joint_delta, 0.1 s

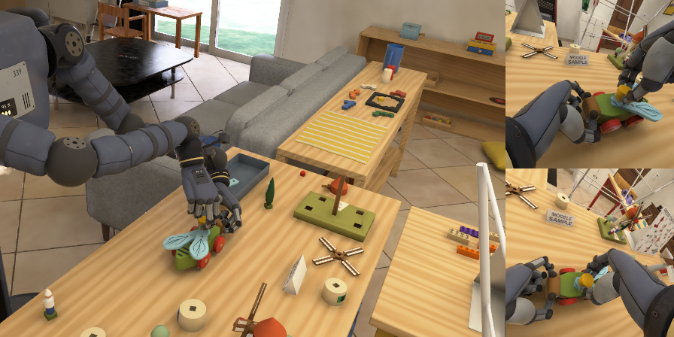R joints 75 -12 -91 63 43 -101 113, 558 106 94, -1 0 -100, 78 -63 -1, 24, tips 15 26 124, 23 65 125, 6 64 125, -10 42 56, -22 42 51. L joints 18 30 -17 83 83 -52 6, 566 161 27, -11 -79 -60, -99 13 0, 27, tips 16 -19 107, 17 -76 108, 6 -45 63, -10 -43 56, -22 -42 51. Torso joints 701. Camera 912 -781 781, -24 84 -49, 94 33 11

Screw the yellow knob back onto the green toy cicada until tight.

R500499500500501499500485t503517495i499491498m500491497r500500500l500500500 L500500500502499501501485t501485496i502515495m500501500r500500500l501500500
